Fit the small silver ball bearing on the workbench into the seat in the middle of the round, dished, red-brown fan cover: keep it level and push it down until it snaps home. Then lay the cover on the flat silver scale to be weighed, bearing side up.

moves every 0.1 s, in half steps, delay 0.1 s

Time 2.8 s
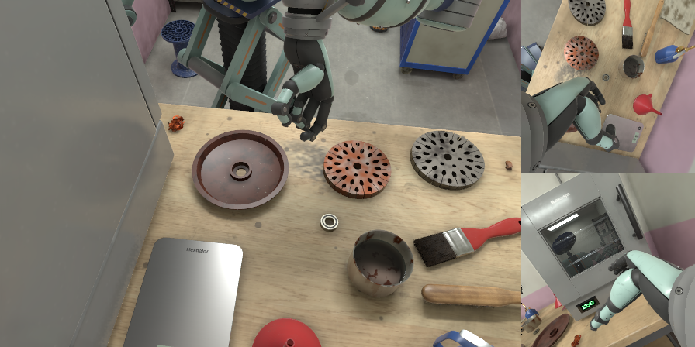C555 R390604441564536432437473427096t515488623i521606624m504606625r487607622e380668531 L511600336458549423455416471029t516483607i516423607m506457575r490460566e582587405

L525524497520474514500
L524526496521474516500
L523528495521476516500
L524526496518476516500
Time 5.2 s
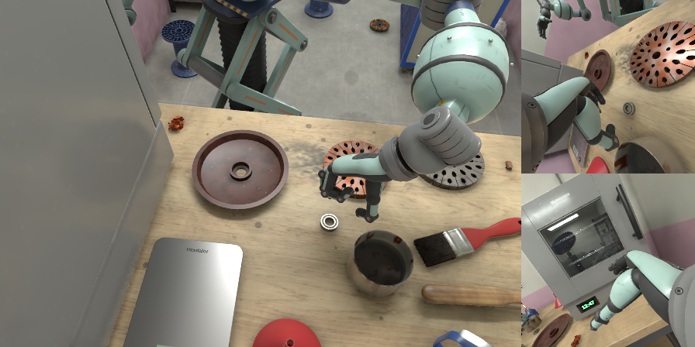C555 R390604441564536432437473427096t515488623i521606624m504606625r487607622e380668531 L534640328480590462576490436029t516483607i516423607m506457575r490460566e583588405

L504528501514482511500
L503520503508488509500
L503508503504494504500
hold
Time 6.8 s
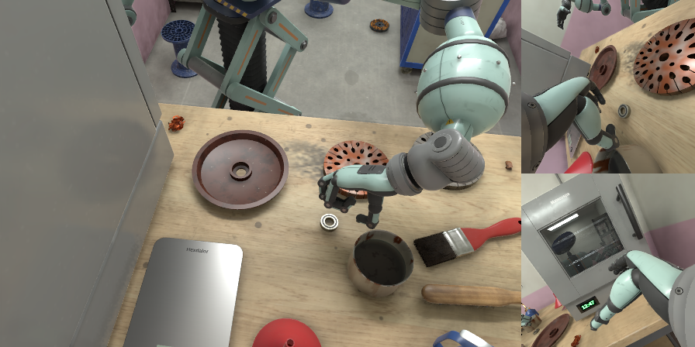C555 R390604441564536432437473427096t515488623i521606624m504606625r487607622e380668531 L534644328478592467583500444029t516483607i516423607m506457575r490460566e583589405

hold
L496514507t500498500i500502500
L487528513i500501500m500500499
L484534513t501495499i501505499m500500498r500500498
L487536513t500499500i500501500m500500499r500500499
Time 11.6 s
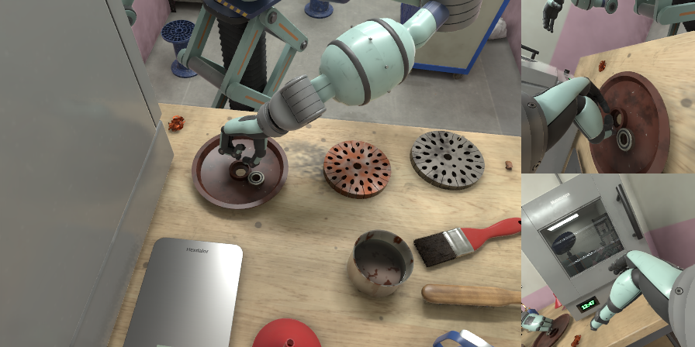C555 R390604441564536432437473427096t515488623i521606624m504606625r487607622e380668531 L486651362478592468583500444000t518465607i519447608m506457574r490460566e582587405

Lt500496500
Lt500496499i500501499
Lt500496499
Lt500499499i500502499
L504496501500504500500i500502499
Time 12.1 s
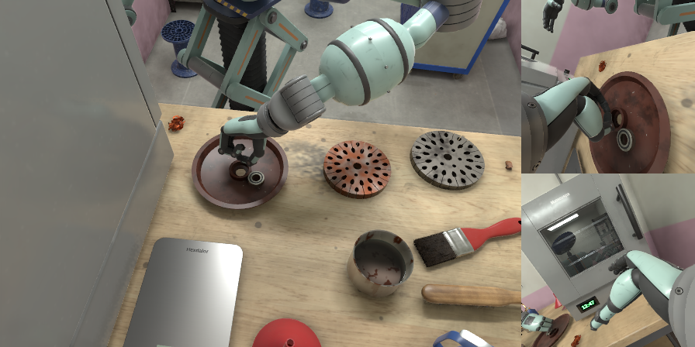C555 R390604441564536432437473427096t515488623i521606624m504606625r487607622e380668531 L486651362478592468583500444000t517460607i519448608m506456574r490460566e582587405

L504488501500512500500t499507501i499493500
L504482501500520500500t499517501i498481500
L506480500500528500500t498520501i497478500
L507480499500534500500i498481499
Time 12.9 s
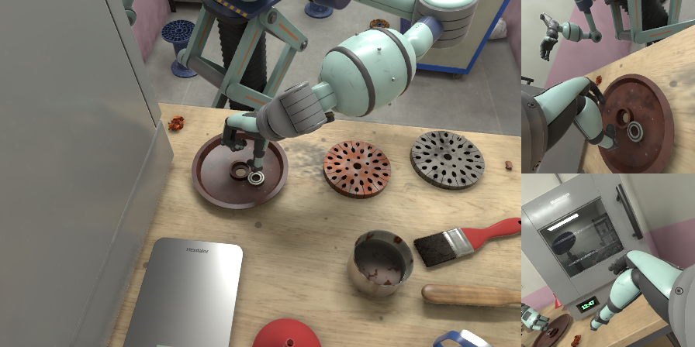C555 R390604441564536432437473427096t515488623i521606624m504606625r487607622e380668531 L487645361468592478556500417029t516484607i516423608m506456574r490460566e578594399

L517494489499534499500
L519496487501534499500
L519498487501534499500
L519500487499534499500
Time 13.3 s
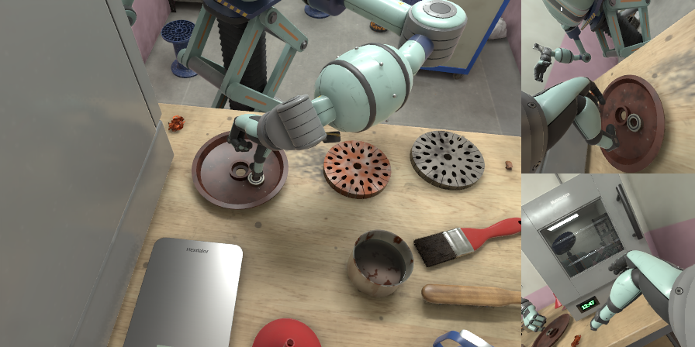C555 R390604441564536432437473427096t515488623i521606624m504606625r487607622e380668531 L490643358464592487532500405029t516484607i516423608m506456574r490460566e573601394

L517500489499532499500
L517498489500532500500
L517500489500528500500
L516500490500520500500
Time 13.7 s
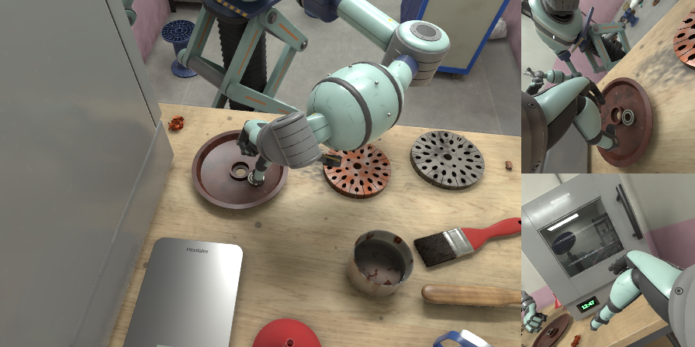C555 R390604441564536432437473427096t515488623i521606624m504606625r487607622e380668531 L493643356462592497508500400029t516484607i516423608m506456574r490460566e567607389

hold
R503498503
hold
hold
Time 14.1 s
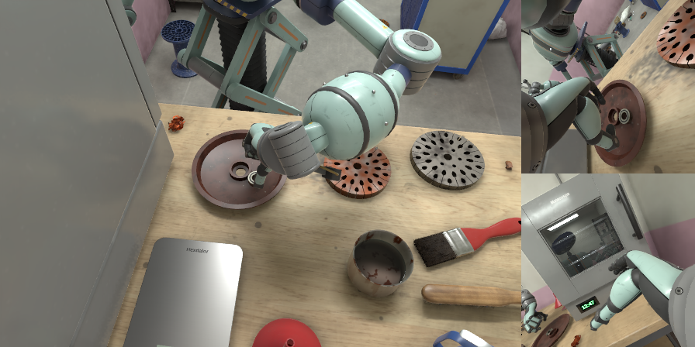C555 R390604441564536432437473427096t515488623i521606624m504606625r487607622e380668531 L495643355461592499501500400029t516484607i516423608m506456574r490460566e566608389

hold
L504500501
L504500501
L504500501
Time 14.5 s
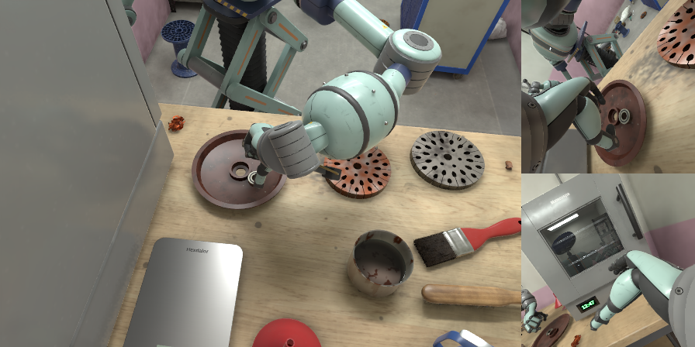C555 R390604441564536432437473427096t515488623i521606624m504606625r487607622e380668531 L495643354462592499502500400029t516484607i516423608m506456574r490460566e566608389

hold
hold
hold
hold
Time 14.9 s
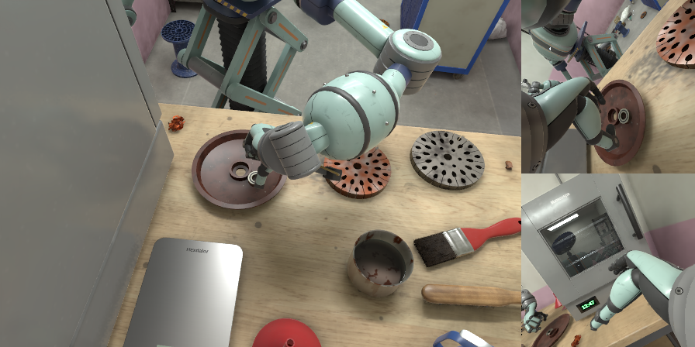C555 R390604441564536432437473427096t515488623i521606624m504606625r487607622e380668531 L495643354462592499502500400029t516484607i516423608m506456574r490460566e566608389

hold
hold
hold
L501516507t500499500i500501500
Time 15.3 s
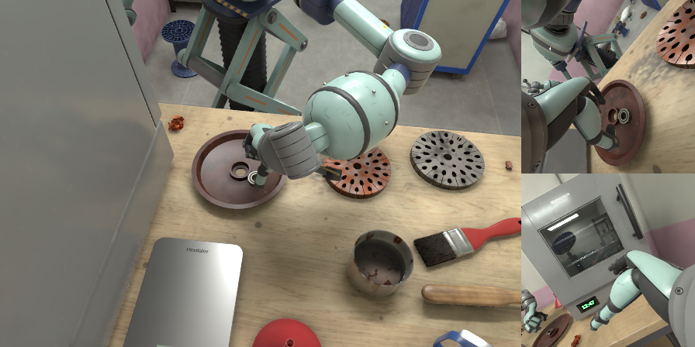C555 R390604441564536432437473427096t515488623i521606624m504606625r487607622e380668531 L495643354462592499502500400029t516484607i516423608m506456574r490460566e566608389

L498532510t501496500i501504500
L497538511i501504499m500500499
L498536510t500499500i500501500m500500499
L500536508t500498499i500503499
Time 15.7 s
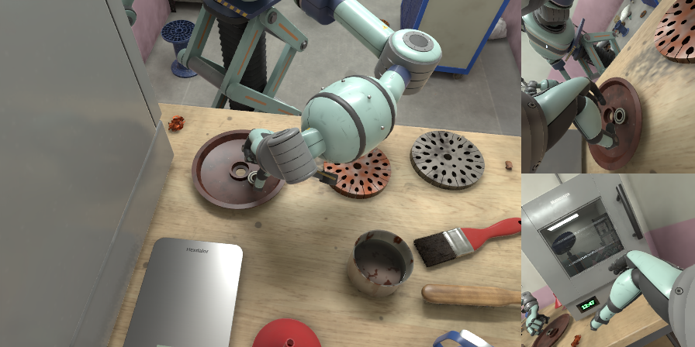C555 R390604441564536432437473427096t515488623i521606624m504606625r487607622e380668531 L494650356462592499502500400024t517480607i517426607m506456574r490460566e566609389

L501536507t500494498i501506498m500500498r500500498
L501528504t500501500i500501500m500500501r500500501
L501520504t500501501i499498501r500500501
L503510503499500499500t500503501
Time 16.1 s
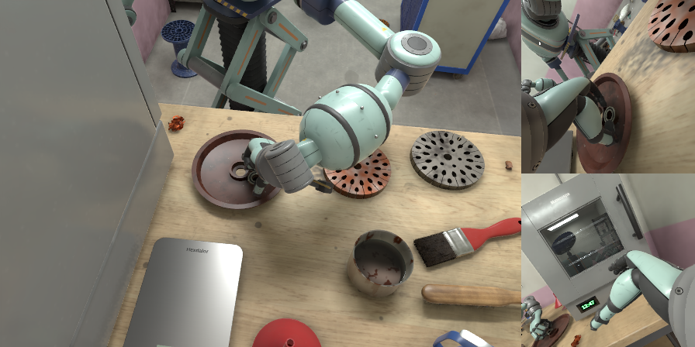C555 R390604441564536432437473427096t515488623i521606624m504606625r487607622e380668531 L494657356462592499502500400020t516478606i517429607m506456573r490460566e567610389

hold
Li500499500
hold
Lt500498500i500502500
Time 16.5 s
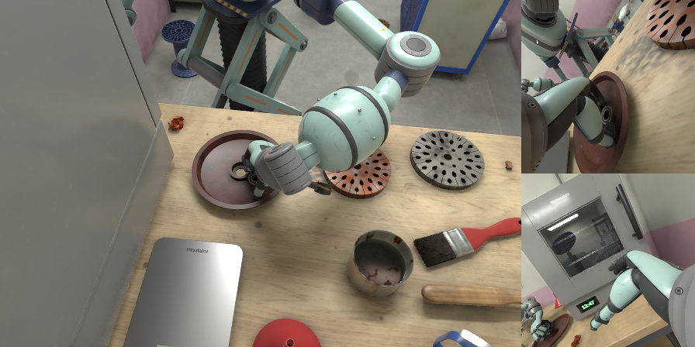C555 R390604441564536432437473427096t515488623i521606624m504606625r487607622e380668531 L494658356462593499502499400023t516480607i516427608m506456574r490460566e566610389

Lt501495500i501505500
hold
Lt501496500i501505500
Lt500500499i500502499
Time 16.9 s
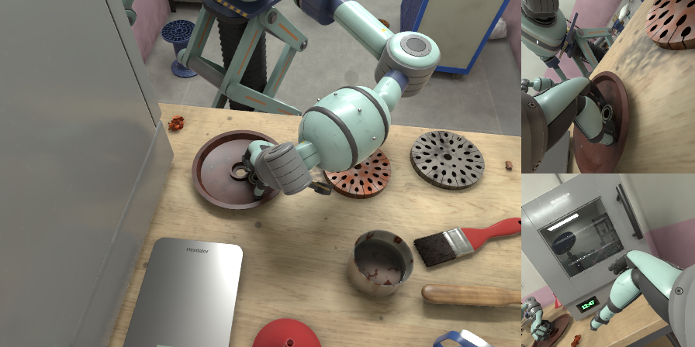C555 R390604441564536432437473427096t515488623i521606624m504606625r487607622e380668531 L494658356462593499502499400018t517476607i517430608m506456574r490460566e566610389

Lt500495498i501507497m500500497r500500497
Lt501489496i502511495
Lt501487496i502512495m500500497r500500497
Lt501486495i502514494m500500497r500500497
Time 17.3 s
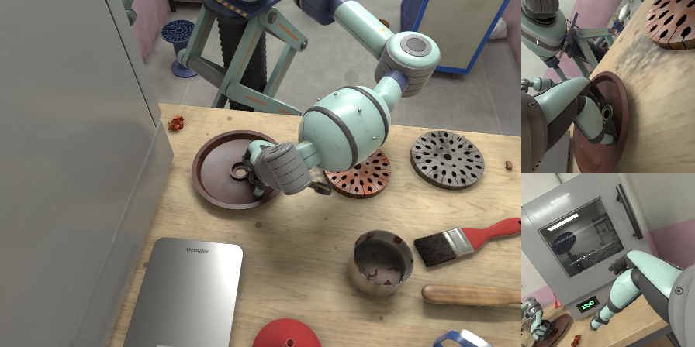C555 R390604441564536432437473427096t515488623i521606624m504606625r487607622e380668531 L494658356462593499502499400017t517476606i518432607m506456572r490460564e566610389

Lt501486495m500500497r500500497
Lm500500497r500500497
Lm500500497r500500497
hold
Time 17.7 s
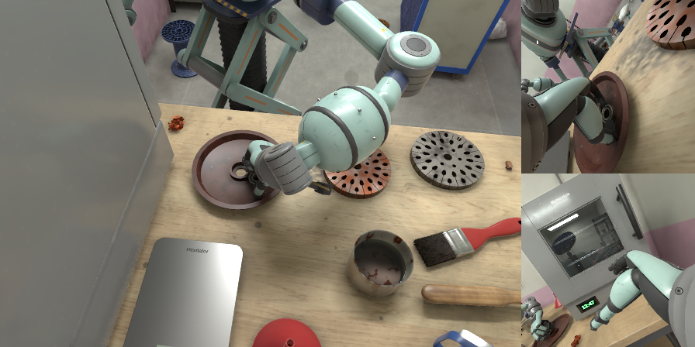C555 R390604441564536432437473427096t515488623i521606624m504606625r487607622e380668531 L494658356462593499502499400017t517476607i517431607m506456567r490460559e566610389

L503498503m500500497r500499497
L501490504
L500482506m500500497
L500478506500492503500m500499498r500499499
L501478507500480503500
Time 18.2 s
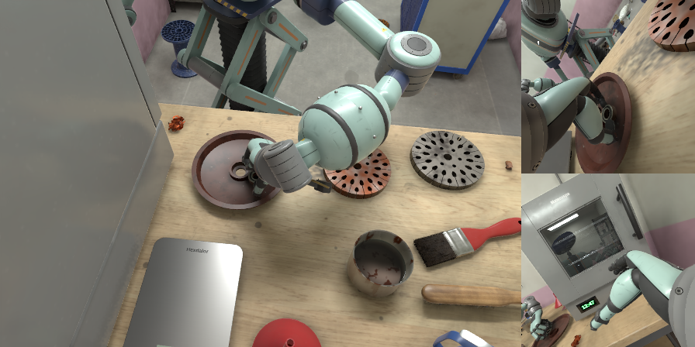C555 R390604441564536432437473427096t515488623i521606624m504606625r487607622e380668531 L493655356462593498502499400017t517476607i517431607m506456564r490459557e567609390

L501478507500472500500
L500478506500468500500m500499499r500499499
L499478507499466501500
L497480508499466501500
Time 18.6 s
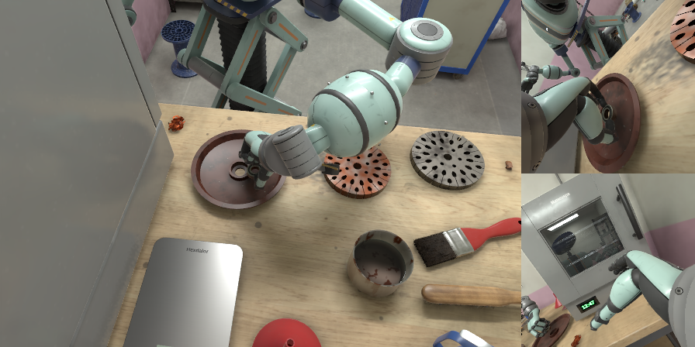C555 R390604441564536432437473427096t515488623i521606624m504606625r487607622e380668531 L492651357463592490524499403017t517476607i517431607m506455563r490457556e573602394

L494482511500468503500
L490484513500466503500
L489490514500466500500
L486496514500466500500
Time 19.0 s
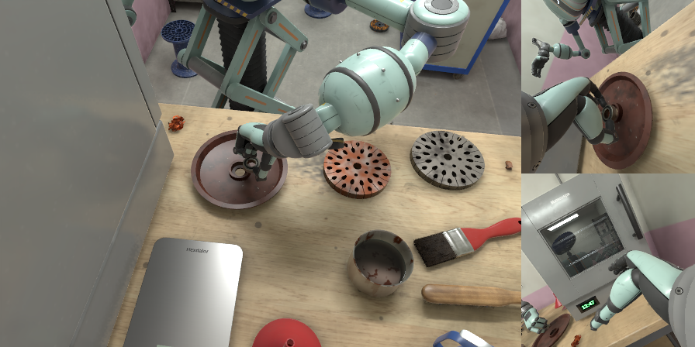C555 R390604441564536432437473427096t515488623i521606624m504606625r487607622e380668531 L490648358467592481549499413018t517476607i517431607m506454562r490457555e578594399

L486502514500466503500
L487508515500466503500
L490512513499468501500
L493514510499468501500
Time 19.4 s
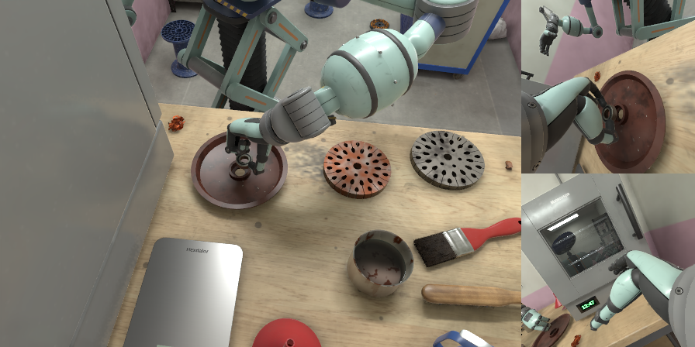C555 R390604441564536432437473427096t515488623i521606624m504606625r487607622e380668531 L487649361472592473570500428018t517476607i517431607m506454562r490457555e581588402

L496516507501472501500
L500516506500478500500
L503510503499488501500
L503502503
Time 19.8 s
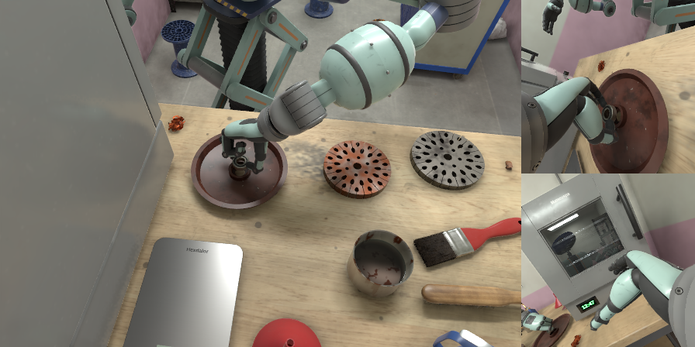C555 R390604441564536432437473427096t515488623i521606624m504606625r487607622e380668531 L486653361478592468582500443018t517476607i517431607m506454562r490457555e581585404

hold
L503498503500500500500
hold
hold
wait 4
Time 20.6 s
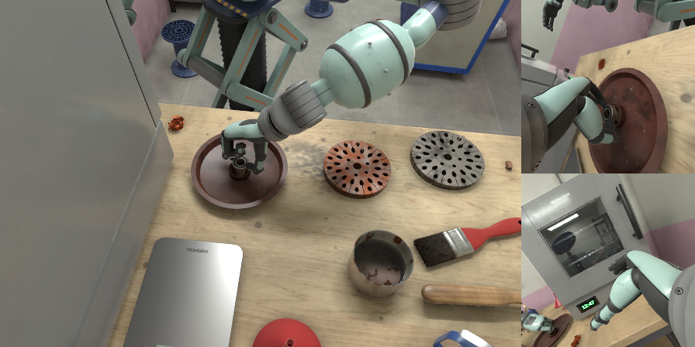C555 R390604441564536432437473427096t515488623i521606624m504606625r487607622e380668531 L486653361478592467583500444018t517476607i517431607m506454562r490457555e581585404

hold
L501502501500500497500
L499506499
L501508499500500497500
L504508501
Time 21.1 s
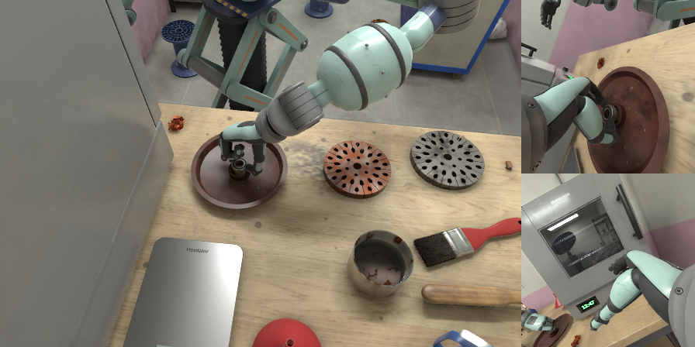C555 R390604441564536432437473427096t515488623i521606624m504606625r487607622e380668531 L485654360480592468583499444018t517476607i517431607m506454562r490457555e581587403

L504504504
L504502504
L503502503
L503504503
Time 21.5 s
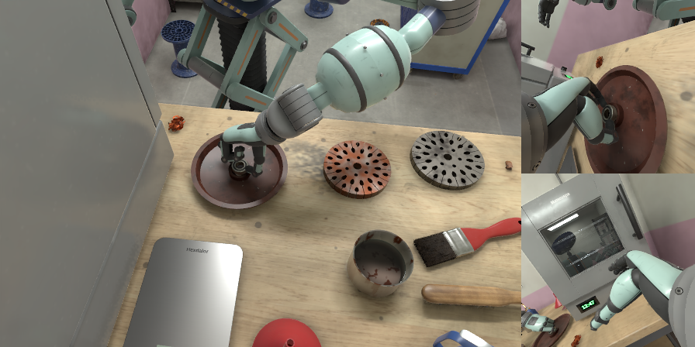C555 R390604441564536432437473427096t515488623i521606624m504606625r487607622e380668531 L485655361480592468583498444018t517476607i517431607m506454562r490457555e580587403

hold
L503502503
hold
L506500503
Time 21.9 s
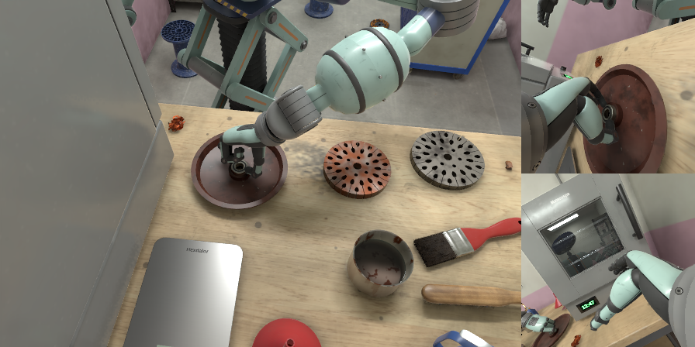C555 R390604441564536432437473427096t515488623i521606624m504606625r487607622e380668531 L485656361480592468583498444018t517476607i517431607m506454562r490457555e580587402

L506500503
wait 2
Lt500493498i501508498
Lt500501500i500501500
Li500499500
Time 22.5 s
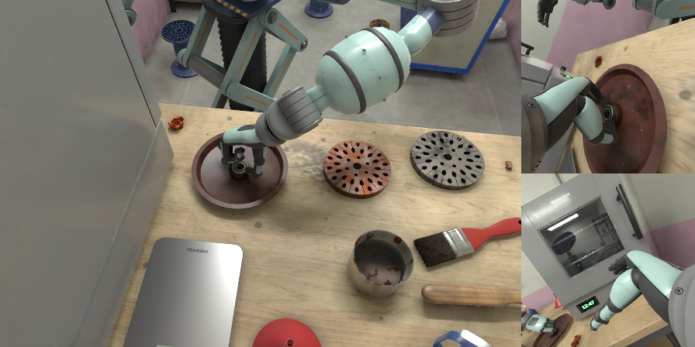C555 R390604441564536432437473427096t515488623i521606624m504606625r487607622e380668531 L485656361480592468583499444018t517476607i517432608m506454562r490457555e580587403

Lt500501500
Lt500501500i500498500
hold
Lt499502500i499496500
